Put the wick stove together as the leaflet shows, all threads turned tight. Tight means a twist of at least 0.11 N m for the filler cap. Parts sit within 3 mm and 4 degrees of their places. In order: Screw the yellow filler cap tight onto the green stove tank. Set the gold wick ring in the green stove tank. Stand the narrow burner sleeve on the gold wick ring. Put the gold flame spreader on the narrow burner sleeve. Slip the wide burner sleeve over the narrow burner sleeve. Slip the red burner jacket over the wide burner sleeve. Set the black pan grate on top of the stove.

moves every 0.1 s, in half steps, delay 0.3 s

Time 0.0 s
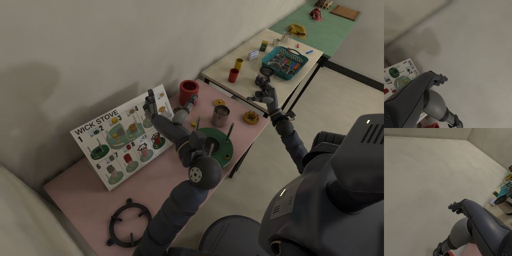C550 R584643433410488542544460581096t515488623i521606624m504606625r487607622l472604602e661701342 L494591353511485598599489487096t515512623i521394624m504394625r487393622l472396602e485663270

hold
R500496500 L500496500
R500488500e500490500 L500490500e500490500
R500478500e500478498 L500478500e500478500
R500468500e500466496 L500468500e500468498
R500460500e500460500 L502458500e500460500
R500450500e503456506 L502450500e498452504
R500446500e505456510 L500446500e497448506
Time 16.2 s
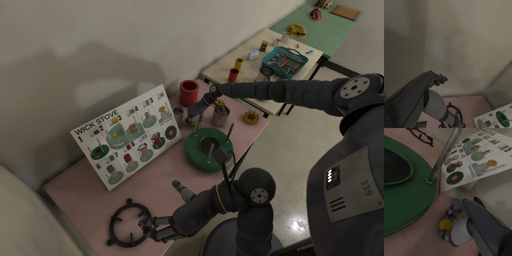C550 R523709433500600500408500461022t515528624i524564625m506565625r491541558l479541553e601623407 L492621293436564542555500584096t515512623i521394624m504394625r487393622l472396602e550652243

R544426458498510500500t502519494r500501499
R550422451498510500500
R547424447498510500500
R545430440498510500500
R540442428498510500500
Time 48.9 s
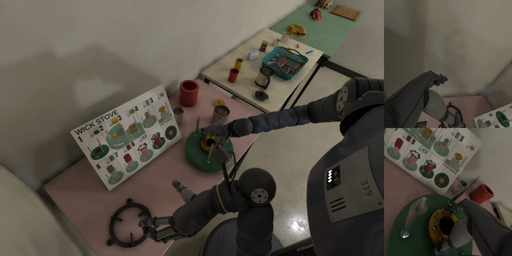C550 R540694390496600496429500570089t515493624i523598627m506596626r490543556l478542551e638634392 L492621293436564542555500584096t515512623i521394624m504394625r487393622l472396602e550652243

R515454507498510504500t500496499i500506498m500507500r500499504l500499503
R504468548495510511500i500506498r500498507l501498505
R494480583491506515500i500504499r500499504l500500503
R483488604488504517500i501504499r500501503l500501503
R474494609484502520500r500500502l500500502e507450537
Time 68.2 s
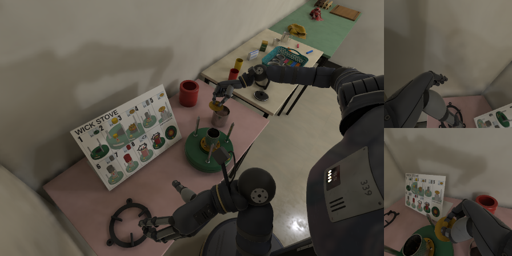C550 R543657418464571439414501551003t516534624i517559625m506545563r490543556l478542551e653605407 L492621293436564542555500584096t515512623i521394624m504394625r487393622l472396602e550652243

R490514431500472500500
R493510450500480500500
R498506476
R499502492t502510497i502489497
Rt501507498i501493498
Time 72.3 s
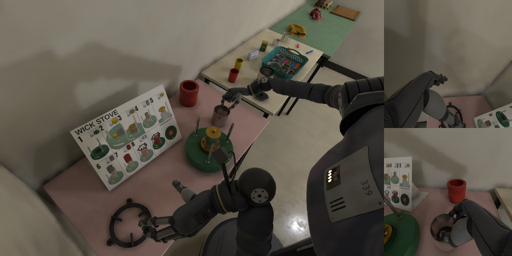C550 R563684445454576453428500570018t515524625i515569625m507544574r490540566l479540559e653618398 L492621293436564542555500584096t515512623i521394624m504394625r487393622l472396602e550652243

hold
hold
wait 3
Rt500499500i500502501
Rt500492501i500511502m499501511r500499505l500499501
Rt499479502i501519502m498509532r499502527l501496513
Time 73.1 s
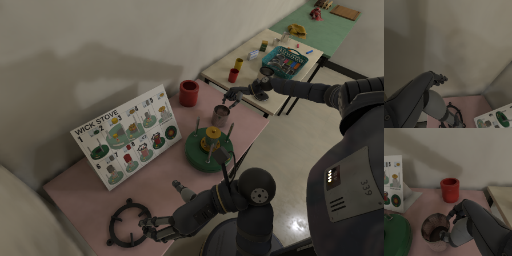C550 R565686449453577456431500573018t515524625i515569625m507544574r490540566l479540559e653619399 L492621293436564542555500584096t515512623i521394624m504394625r487393622l472396602e550652243

Rt500470499i504528499m497537546r497527550l499508537
Rt500473497i503521498m497559536r496555548l495541546
Ri505515497m500551517r498562525l491563528
R500500500i503507498m501527502r501534506l494551506
Rm501509499r501516498l498527493
Rr500507498l500510495
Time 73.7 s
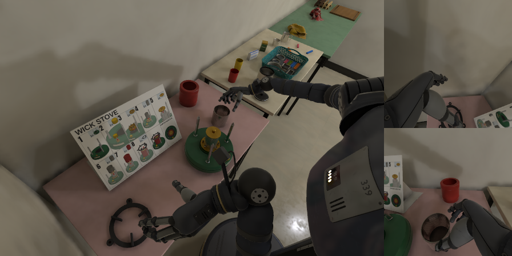C550 R565686449453577456431500573079t515495625i518599626m503578623r487565618l478549599e653618399 L492621293436564542555500584096t515512623i521394624m504394625r487393622l472396602e550652243

hold
Rl500501500
R496506496500502500500r500501500
R489518487l500501500
R482528480
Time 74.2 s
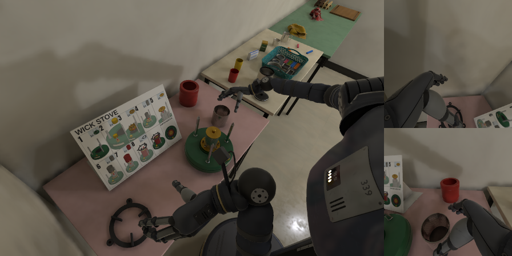C550 R565686449453577456431500573096t515488623i521604625m504606625r487606621l472603602e653619399 L492621293436564542555500584096t515512623i521394624m504394625r487393622l472396602e550652243

R478534478
R478534480
R480530482
R485524485
R493512493
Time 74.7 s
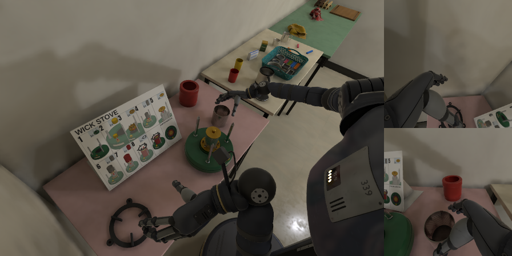C550 R562691446453576456432500573096t515488623i521604625m504606625r487607621l472603603e651622397 L492621293436564542555500584096t515512623i521394624m504394625r487393622l472396602e550652243

hold
Ri500502499
R500502500
Ri500502499
Ri500501500m500495500r500494500l500496502
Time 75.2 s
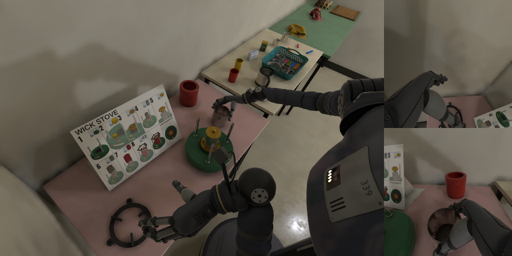C550 R559696443453577456432500573096t515487623i521604625m504606625r487607621l472603603e648626396 L492621293436564542555500584096t515512623i521394624m504394625r487393622l472396602e550652243

Ri500501500
Rm500495500r500495500l500495502
Rm500495500r500495500l500495502
Rm500495500r500494500l500495502
Rm500495500r500494500l500494502
Rm500495500r500494500l500495501
Rm500495500r500494500l499497500
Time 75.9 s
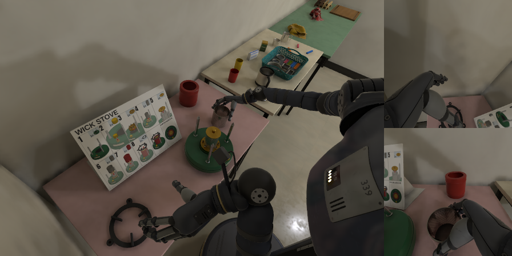C550 R559696443453577456432500573096t515487623i521605625m504600625r487600621l473593608e648626396 L492621293436564542555500584096t515512623i521394624m504394625r487393622l472396602e550652243

Rm500495500r500494500l499501499
Rt500506502i500497501m500499500r500503500l499512496
Rt500513503i500494501m500499500
Rt500518504i500492502m500497500r500504500
Rm500495500
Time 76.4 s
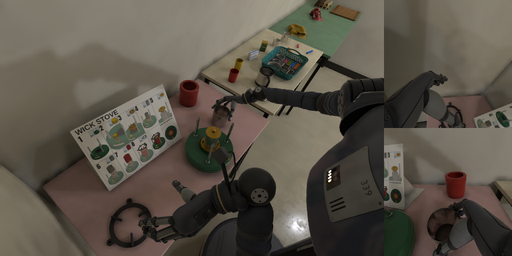C550 R559696443453577456432500573096t515487623i521604625m504593625r487590621l473582611e648626396 L492621293436564542555500584096t515512623i521394624m504394625r487393622l472396602e550652243

Rt501513503m500495500
hold
hold
R500480500
R498458498
R487440491500494500500
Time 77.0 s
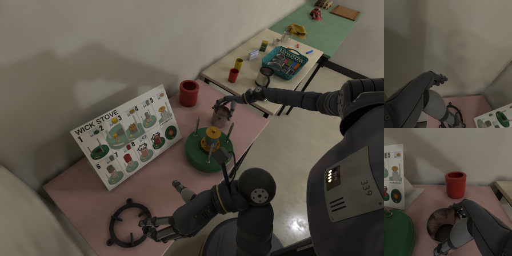C550 R559696443453577456432500573091t515491624i521601626m504593625r487594621l473592608e648626396 L492621293436564542555500584096t515512623i521394624m504394625r487393622l472396602e550652243

R474434480500486500500e509452531
R459426472500476500500
R450420462500470500500
R452416454500472500500
R459414450500478500500
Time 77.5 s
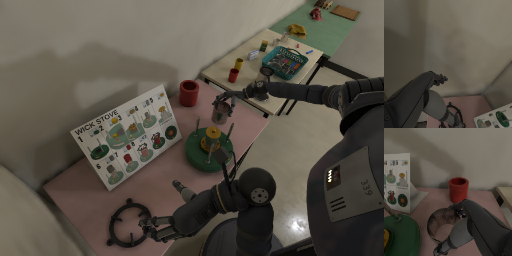C550 R556685441455577454429500570092t515490624i521601626m504593625r487594621l473592608e652618400 L492621293436564542555500584096t515512623i521394624m504394625r487393622l472396602e550652243

R471414446498484500500e506440526
R479412444498490500500
R482412439500492500500
R484416435500494502500e520472498
R485434425498502502500e523506484
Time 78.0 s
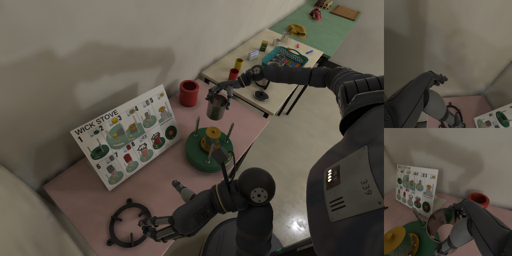C550 R545663428466577446415500553092t515490624i521601626m504593625r487594621l473593608e651604409 L492621293436564542555500584096t515512623i521394624m504394625r487393622l472396602e550652243

R488456413498510500500e524530474
R489484405500518500500e524534472
R493508404500522500500e519550464
R495514420498520500500e512568457
R495510446498516502500
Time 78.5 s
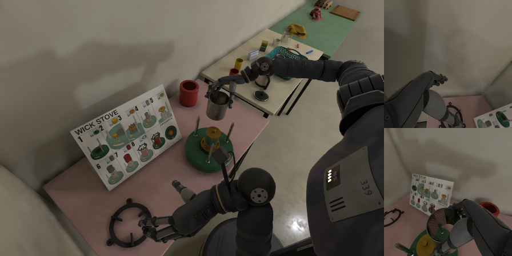C550 R541644409467577445415500552092t515490624i521601626m504593625r487594621l473593608e656599407 L492621293436564542555500584096t515512623i521394624m504394625r487393622l472396602e550652243

R498506474
R499504492
hold
hold
hold
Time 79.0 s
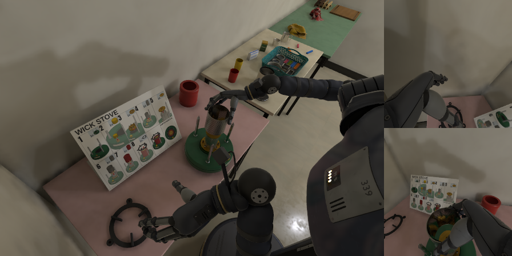C550 R540646391458576451424500565092t515490624i521601626m504593625r487594621l473593608e659612398 L492621293436564542555500584096t515512623i521394624m504394625r487393622l472396602e550652243

hold
hold
R502514500
R502528500
R502540500
R502548500
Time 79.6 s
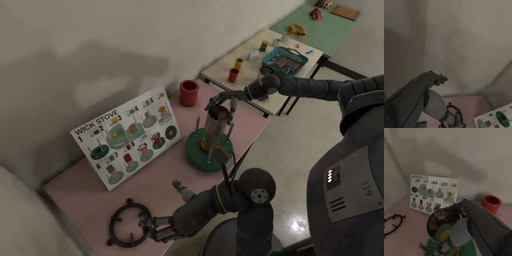C550 R540647391458576451424500565092t515490624i521601626m504593625r487594621l473593608e659612398 L492621293436564542555500584096t515512623i521394624m504394625r487393622l472396602e550652243

R502552500500500498500
R500552500
R500552500
R502550500
R502544500
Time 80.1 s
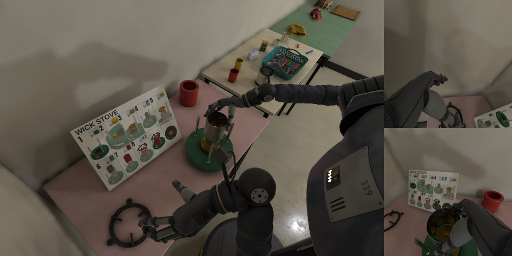C550 R540658391459576450424500564092t515490624i521601626m504593625r487594621l473594608e659615396 L492621293436564542555500584096t515512623i521394624m504394625r487393622l472396602e550652243

R500536500
R500526500
R500520500
R502518500
R500516500t500513503i498495501m501497500
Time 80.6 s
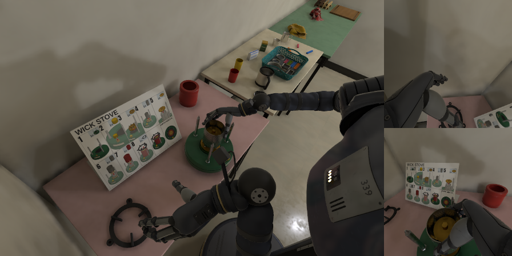C550 R540670391459576450424501564092t515490624i521601626m504593625r487594621l473594608e658620394 L492621293436564542555500584096t515512623i521394624m504394625r487393622l472396602e550652243

R500516500
R500514500
hold
R500502500
hold
